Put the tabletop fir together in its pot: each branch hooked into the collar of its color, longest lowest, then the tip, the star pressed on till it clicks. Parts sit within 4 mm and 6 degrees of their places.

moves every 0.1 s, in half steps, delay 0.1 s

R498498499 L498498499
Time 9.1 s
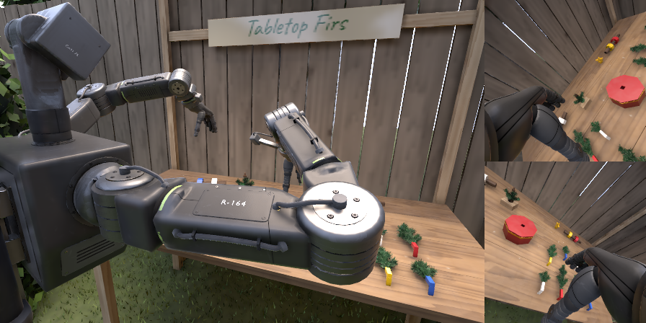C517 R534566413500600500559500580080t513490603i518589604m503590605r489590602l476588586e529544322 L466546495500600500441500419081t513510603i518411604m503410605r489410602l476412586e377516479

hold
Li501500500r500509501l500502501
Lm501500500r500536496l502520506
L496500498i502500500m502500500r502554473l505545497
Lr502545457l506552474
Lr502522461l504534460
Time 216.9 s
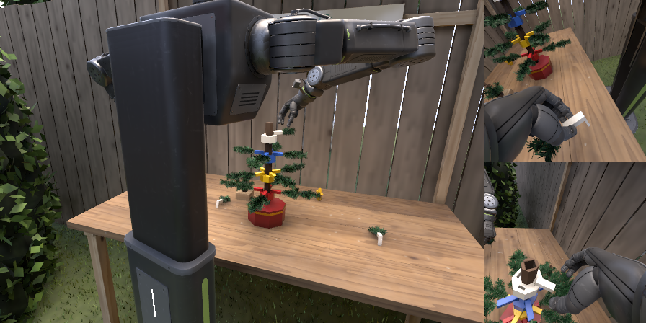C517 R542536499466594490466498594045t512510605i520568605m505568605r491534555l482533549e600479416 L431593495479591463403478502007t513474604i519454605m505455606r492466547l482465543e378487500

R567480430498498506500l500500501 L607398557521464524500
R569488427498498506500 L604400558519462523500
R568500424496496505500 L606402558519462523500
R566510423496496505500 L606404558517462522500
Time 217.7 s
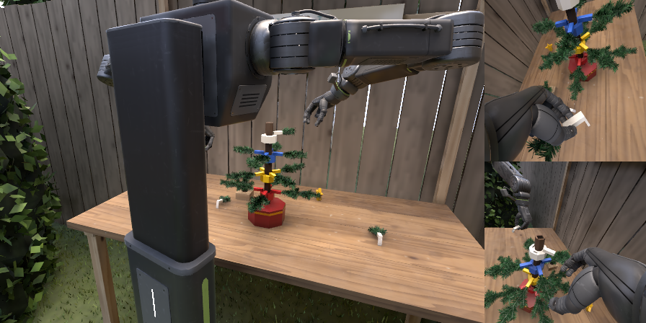C517 R563535478462591487463498593045t512510605i520568605m506568605r491534555l482533550e603483389 L464563513469590469418458461007t513474604i519454605m505455606r491465547l482465543e387497509

R546534441 L588424538507470514500e592528566
R544536445497498503500 L587426536507472514500e597478574
R543538442497498503500 L589422536506470511500e601430576
R546542441498498504500 L591414537508468512500e607400572
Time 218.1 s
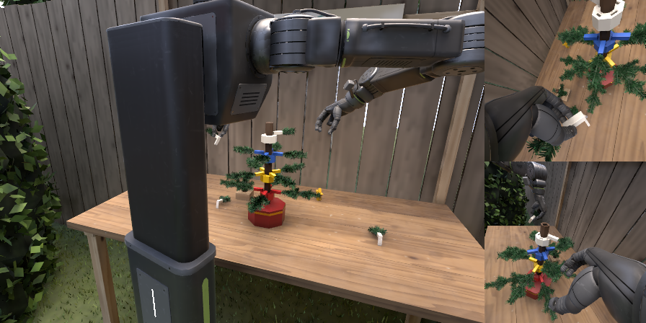C517 R570541468460590485462499593045t512510605i520568605m506568605r491534555l482533550e602486381 L478551519467589467429454447007t513474604i519454605m505455606r491465547l482465543e402497520

R547548437498498504500e494508472 L597406538510464508500e612384559
R551554434498498504500e491512464 L600398535509460504500e614382544
R551556434497498503500 L605394528509458499500e604384530
R549556434497498503500 L602392520511458494500t500485495i499507498r500499499e597392516
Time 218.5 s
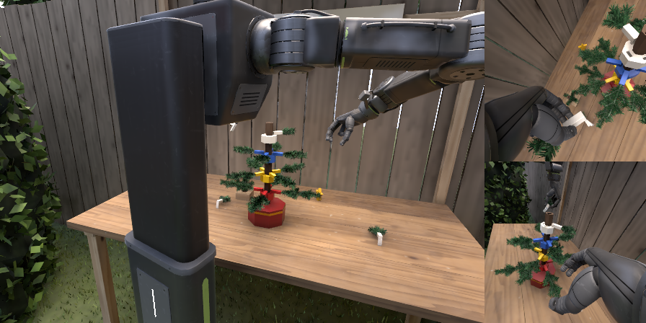C517 R578548459458589484462499592045t512510605i520568605m506568605r491534555l482533550e601488375 L494537525470588464442453433007t513474604i519454605m505455606r491465547l482465543e419480528

R549556434497498503500 L599392510512458486500e588390501
R551556434497496503500 L593396499515460478500e569390489
R551556434496498505500 L583402488518464471500e550394479
R553554435 L570410481523468466500e533400472
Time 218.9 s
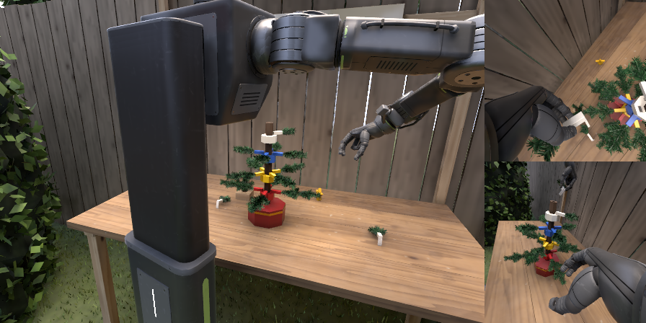C517 R586557449456588482460499592045t512510605i520568605m506568605r491534555l482533550e599490371 L510521527485592465456462419007t513474604i519454605m505455606r491464547l482465542e431463527

R553552435498498504500 L557422476524474462500e518420473
R553548433498496504500 L546432471526478459500e507442477
R555546434497496503500 L538444470528482458500
R554540438497498503500 L529454471527486461500
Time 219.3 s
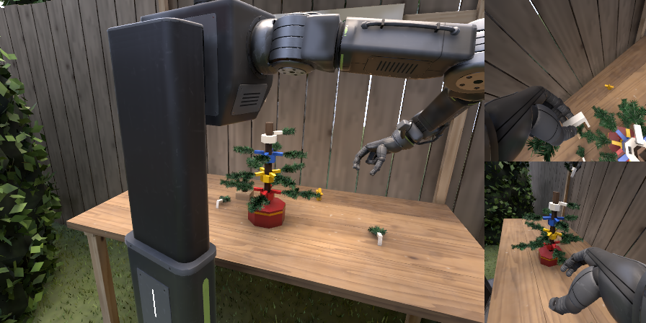C517 R595566439454587480459499591045t512510605i520568605m506568605r491534555l482533550e599492370 L520509524508597477463481409007t513474604i519454605m505455606r491464547l482465542e433452523

R545532447 L521466474523490466500
R534522460 L512476481517494475500
R519510475 L505486487
R507504488
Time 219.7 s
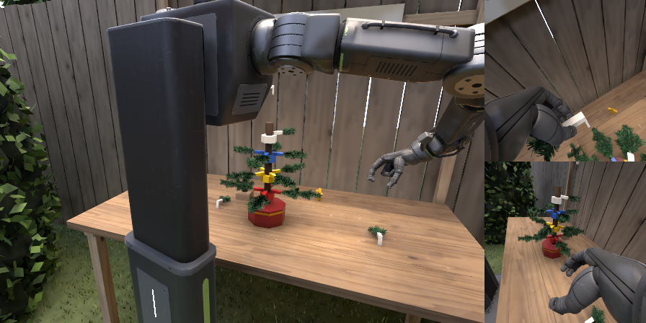C517 R602571431453586479459499591045t512510605i520568605m506568605r491534555l482533550e599493370 L525504520525596489466499406007t513474604i519454605m505455606r491464547l482465542e432450523

L499496497502500496500
hold
hold
hold
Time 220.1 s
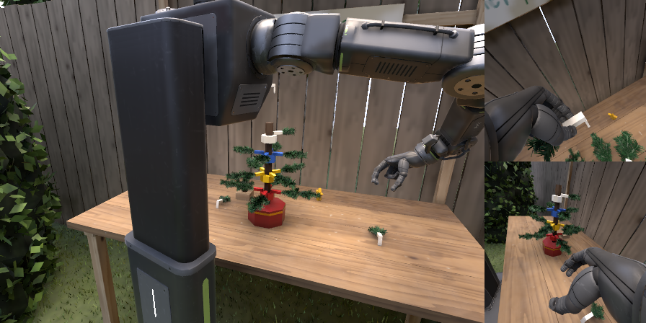C517 R603571430453586479459500591045t512510605i520568605m506568605r491534555l482533550e599493370 L525503520528596491466500406007t513474604i519454605m505455606r491464547l482465542e432450523

hold
hold
hold
R496498500
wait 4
B499496505
B496489515
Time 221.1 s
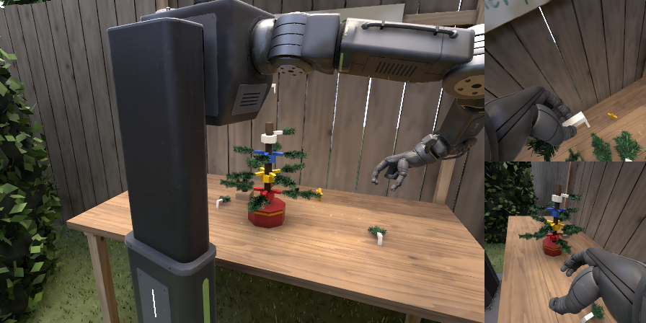C517 R603571431453586478458500591045t512510605i520568605m506568605r491534555l482533550e599493370 L525504520528596491467500405007t513474604i519454605m505455606r491464547l482465542e432450522

R499498497 B493480527
B491471538
B489462548
B487455557
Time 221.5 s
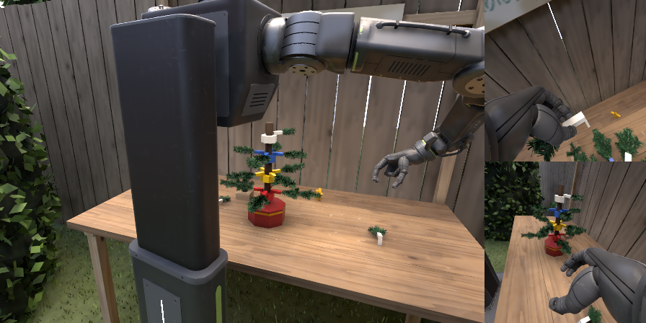C517 R607571435456586474449500586045t512510605i520568605m506568605r491534555l482533550e610493374 L520503516529596494477500403007t513474604i519454605m505455606r491464547l482465542e428450508

B486450564
L501500498 B485445571
B485441576
B484439579
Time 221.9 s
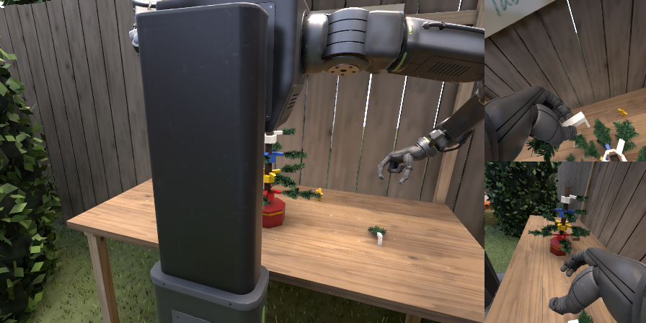C517 R616571444462586465432500574045t512510605i520568605m506568605r491534555l482533550e631493386 L514503505529596500498500400007t513474604i519454605m505455606r491464547l482465542e425450479

B484438579
B484439579
B484441576
B485444572
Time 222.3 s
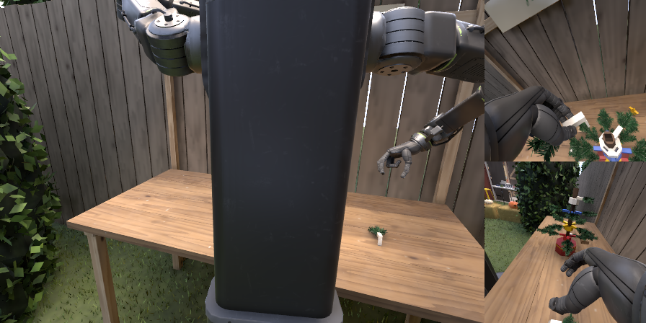C517 R623571456471586457417500556045t512510605i520568605m506568605r491534555l482533550e650493403 L509503492528596507521501402007t513474604i519454605m505455606r491464547l482465542e429450446

B486449566
B488455559
B489462550
B491469540
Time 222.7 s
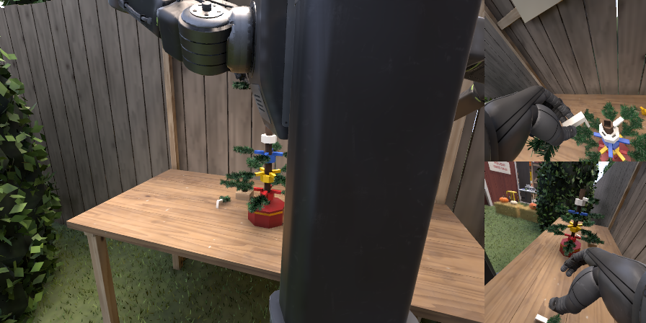C517 R626571467479586453408500540045t512510605i520568605m506568605r491534555l482533550e662493420 L508503482527596511538500407007t513474604i519454605m505455606r491464547l482465542e436450422

B493478528
B496487517
Lt499486495
hold
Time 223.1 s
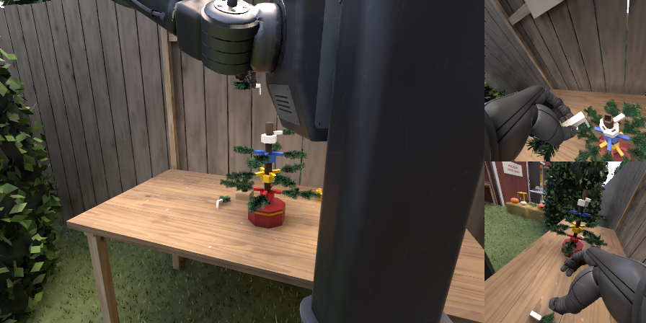C517 R626571471482586452406500535045t512510605i520568605m506568605r491534555l482533550e666493426 L508503479526596513543501410007t512474604i519454605m505455606r491464547l482465542e440450414

hold
hold
hold
hold
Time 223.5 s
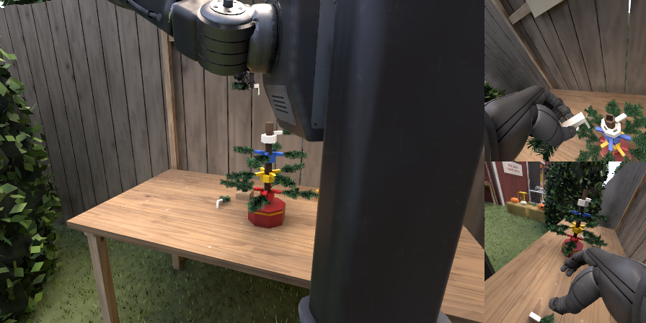C517 R626571471482586452406500535045t512510605i520568605m506568605r491534555l482533550e666493425 L507504479526596513543500410007t512474604i519454605m505454606r491464547l482465542e440450415

hold
hold
hold
R497500497 L497500497
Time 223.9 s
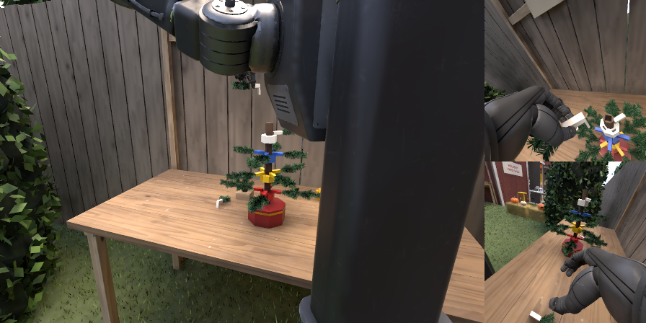C517 R626571471482586452406500535045t512510605i520568605m506568605r491534555l482533550e666493425 L507504479526596513543500410007t512474604i519454605m505454606r491464547l482465542e440450415

R499508497e499510502 L499508497t501485496i499507497e501510503
R499522497e499524502 L500522496e501524503
R499538497e498540504 L499538497e501540503
R499552497e498552506 L499554497e501552503
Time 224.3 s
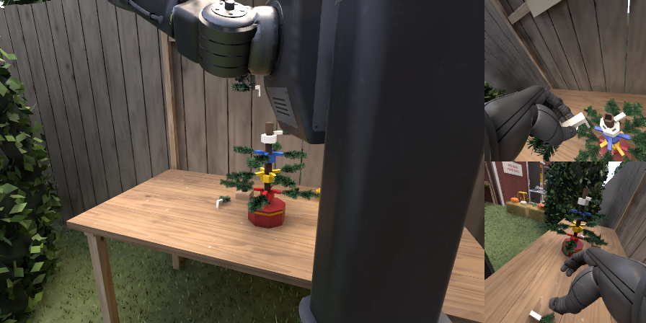C517 R626574470482586452406500535045t512510605i520568605m506568605r491534555l482533550e666496425 L507506479526596513543500410007t512474604i520455605m505455606r491464547l482465542e440453415

R499564497e495560507 L499566497e500562504
R498564499e496562505 L497564497e501562503
R498562499e496562505 L497564497e499562502
R499558497e498560504 L497560497e499560502
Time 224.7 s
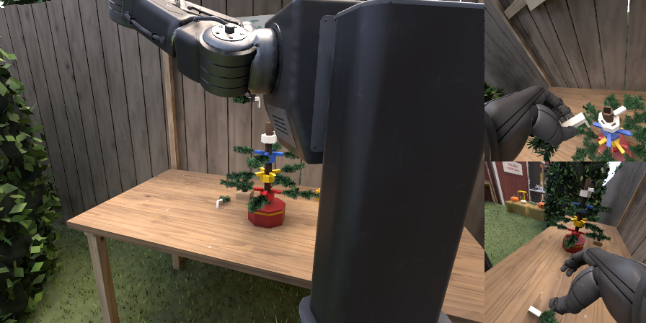C517 R626585471482586452406500535045t512510605i520568605m506568605r491534555l482533550e665505426 L507518479526596513543500410007t512474604i520455605m505455606r491464547l482465542e440462415

R499554497e499558502 L499556497e501558503
R499554497e499558502 L499554497e502556501
R499556497e499560502 L499556497e502558501
R499558497e499560502 L499558497t502484495e500560500
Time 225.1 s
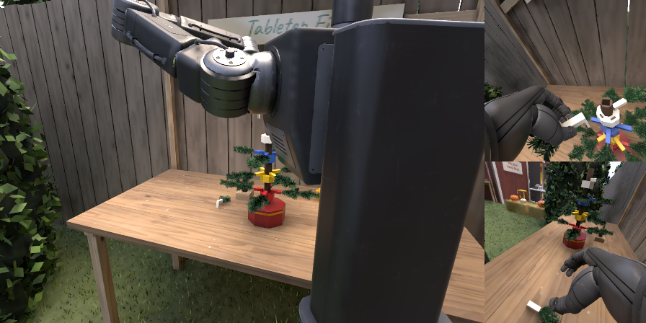C517 R626593471482586452406500535045t512510605i520568605m506568605r491534555l482533550e665514426 L507525479526596513543500410007t512474604i520455605m505455606r491464547l482465542e440471416

R499558497e499562502 L497558497e500562500
R499558497e499562502 L497560497e499562502
R499554497e499558502 L497556497e499558502
R499546497e500552500 L499546497e500552500
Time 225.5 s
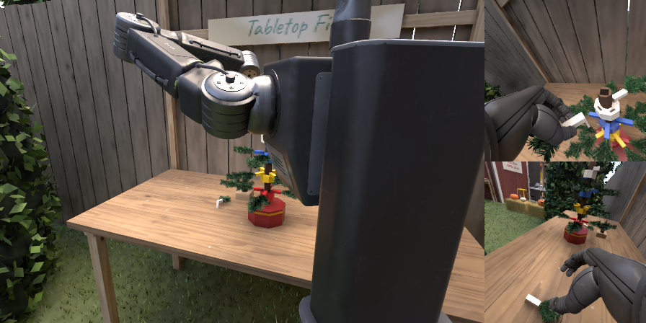C517 R626603470482586452406500535045t512510605i520568605m506568605r491534555l482533550e665524426 L507536479526596513543500410007t512474604i520455605m505455606r491464547l482465542e440481416

R499530497e502540496 L499530497e501540498
hold
hold
hold
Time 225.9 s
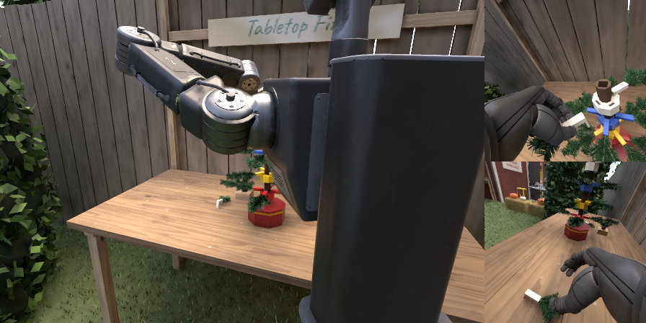C517 R626606470482586452406500535045t512510605i520568605m506568605r491534555l482533550e666528425 L507539479526596513543500410007t512474604i520455605m505455606r491464547l482465542e440485415

hold
R497502497 L497498501
R497510492 L495488517
R498522484 L495478534
R499538476 L501476550500502500500
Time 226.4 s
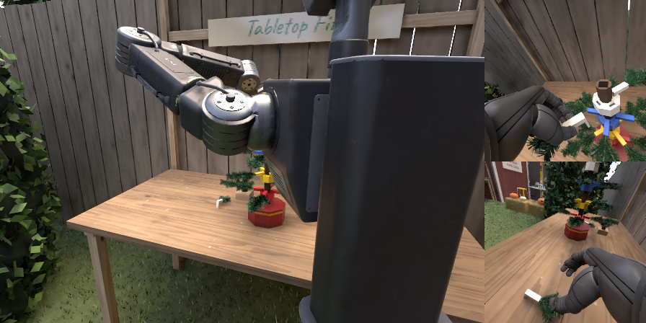C517 R626608470482586452406500535045t512510605i520568605m506568605r491534555l482533550e666529425 L507537481526596513543500410007t512474604i520455605m505455606r491464547l482465542e440485416

R500550470 L510484556
R501550470 L520498545
R502542473 L524510531
R501528481 L517512516
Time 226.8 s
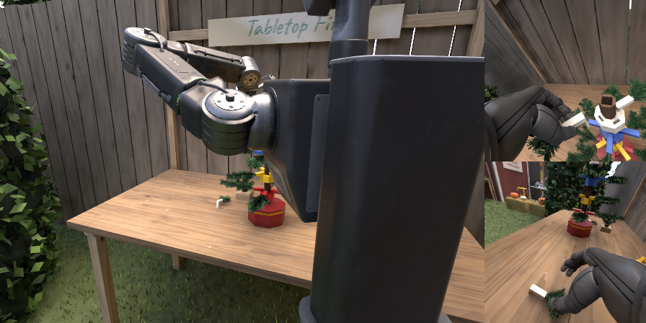C517 R626614466482586452406500535045t512510605i520568605m506568605r491534555l482533550e665531425 L509536489526596512542500409007t512474604i520455605m505455606r491464547l482465542e444485420

hold
Lt503484495m500507497
L499500497
hold
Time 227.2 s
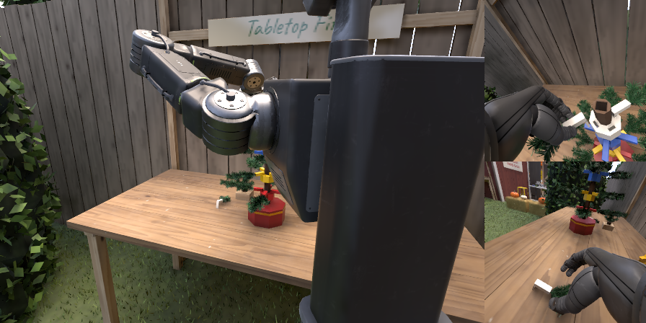C517 R626617464482586452406500535045t512510605i520568605m506568605r491534555l482533550e665532425 L511537490526596512542500409007t513474604i520455605m505454606r491464547l482465542e445486422

hold
hold
R492512493t500503500i500497500m500497500 L506498500500500504500
R486526486498498499500t500505500i500495500m500495500 L513498501501500509500e525486512
